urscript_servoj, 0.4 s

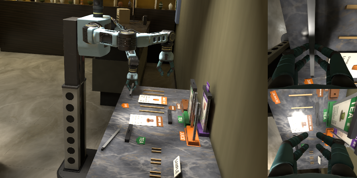R joints 91 41 -90 95 -91 89 -124, 506 -162 319, 4 0 -100, 100 -2 4, 20, tips 18 -18 131, 19 18 131, -19 18 131, -19 -18 131. L joints 38 71 -92 123 43 -60 -114, 263 264 49, 0 0 -100, 100 1 0, 6, tips 19 10 130, 19 -12 131, -19 -12 131, -19 11 130. Torso joints 793. Base. Camera 486 -1777 782, -10 94 -34, 99 12 5
servoj([1.5914, 0.7111, -1.5708, 1.6615, -1.5840, 1.5579, -2.1692]) # right
rq_move(210) # right
set_thumb([0.018, -0.018, 0.131]) # right
set_index([0.019, 0.018, 0.131]) # right
set_middle([-0.019, 0.018, 0.131]) # right
set_ring([-0.019, -0.018, 0.131]) # right
servoj([0.6621, 1.2446, -1.6050, 2.1553, 0.7455, -1.0436, -1.9816]) # left
rq_move(241) # left
set_thumb([0.019, 0.010, 0.130]) # left
set_index([0.019, -0.012, 0.131]) # left
set_middle([-0.019, -0.012, 0.131]) # left
set_ring([-0.019, 0.011, 0.130]) # left
set_torso([0.793])
set_base([0.000, 0.000, 0.0000])

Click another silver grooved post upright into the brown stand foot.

servoj([1.5913, 0.7119, -1.5709, 1.6632, -1.5845, 1.5575, -2.1683]) # right
set_thumb([0.018, -0.017, 0.131]) # right
servoj([0.6587, 1.2990, -1.6157, 2.2243, 0.5932, -0.9848, -2.0372]) # left
rq_move(255) # left
set_thumb([0.019, -0.022, 0.107]) # left
set_index([0.019, 0.034, 0.089]) # left
set_middle([-0.019, 0.034, 0.089]) # left
set_ring([-0.019, -0.035, 0.089]) # left
set_base([0.000, 0.000, -0.0001])
